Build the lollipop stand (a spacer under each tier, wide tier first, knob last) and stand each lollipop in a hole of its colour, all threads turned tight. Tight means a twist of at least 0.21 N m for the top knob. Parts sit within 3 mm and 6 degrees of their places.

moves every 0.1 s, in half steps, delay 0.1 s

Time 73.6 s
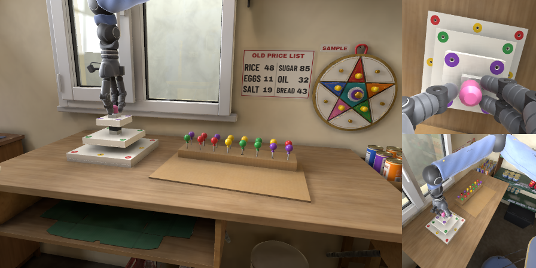C516 R418542488500600500504500600029t500474676i515525677m485525678e504434427

R499496498501406502500e493474495
R502498499501402502500
R502496499500400500500e489474497
R499498498500400500500
R496496500500402500500e483470498
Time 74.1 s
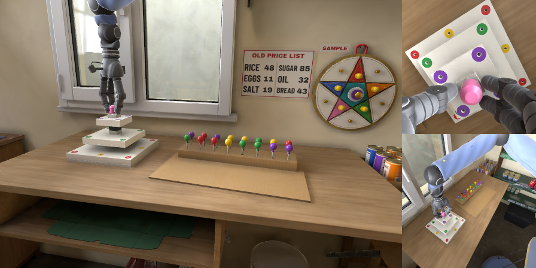C516 R419542488500600500425500566030t500473677i515526678m485526678e501423425

R497498499500402500500
R497496499500404500500
R499498498501408502500e497494499
R500498500501410502500
R498496501500408500500
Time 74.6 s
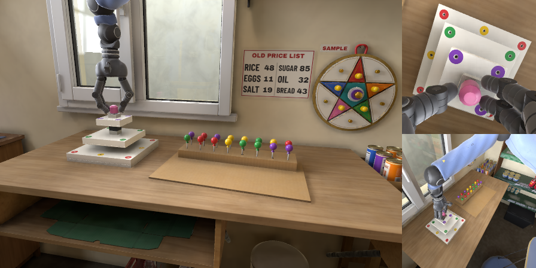C516 R419542488500600500401500483030t500473677i515526678m485526678e498417424

R496496502502404499500e478472498
R496496500501402502500
R495496498501400502500e478470496
R497496499500400500500
R497498499502398499500
